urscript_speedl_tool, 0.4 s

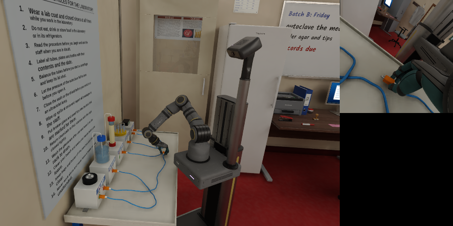R -6 792 1352, 6 98 20, 100 -4 -6, 7, tips 13 29 104, 20 50 106, 5 48 104. Base. Camera 813, 2 34 94, 100 -5 0

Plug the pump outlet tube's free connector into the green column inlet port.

speedl(in_tool([-0.086, -0.170, -0.090, 0.37, -0.02, -1.10]), a=5)
rq_move(255)
set_thumb([-0.003, -0.007, 0.003])
set_index([0.003, 0.003, 0.000])
set_middle([0.001, 0.004, 0.004])
set_base([0.000, 0.000, 0.000])
